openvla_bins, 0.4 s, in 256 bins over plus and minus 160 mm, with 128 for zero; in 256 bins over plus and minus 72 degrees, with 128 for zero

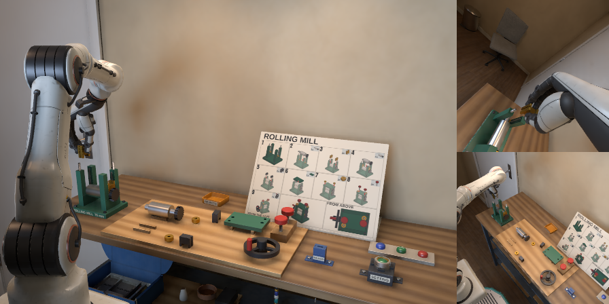R -495 -16 1445, 3 90 44, -90 -17 40, 13, tips 22 49 176, 34 82 178, 9 83 177, -15 61 80, -31 59 72. Base. Camera 609, 0 -96 -28

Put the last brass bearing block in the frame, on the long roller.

128 149 134 128 128 128 0 128 128 128 128 128 128 128 128 128 128 128 128 128 128 128 128 128 128
